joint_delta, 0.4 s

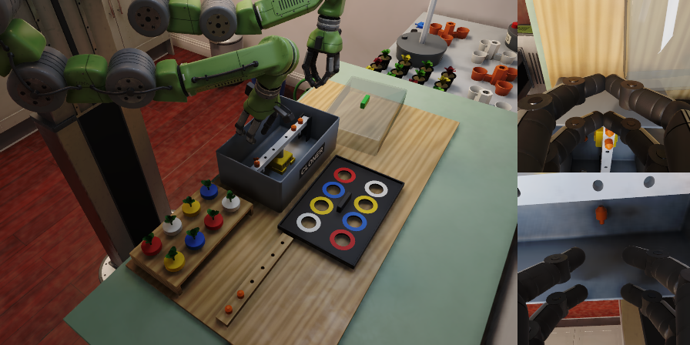R joints -45 12 59 28 138 143 -94, 365 171 126, -30 1 -95, -5 -100 0, 30, tips 18 -22 146, 18 23 146, -18 23 146, -18 -23 146. L joints 40 -14 82 40 125 154 -100, 416 423 161, 1 -21 -98, 100 1 0, 0, tips 18 7 146, 18 -5 146, -18 -6 146, -18 6 147. Torso joints 806. Base. Camera 857 -464 774, -43 56 -71, 82 58 -3

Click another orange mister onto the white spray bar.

R498511458507526463502501t500500500i500500500m500500500r500500500 L500499501500500500500501t500487492i500523486m500521486r500478486 B500500500
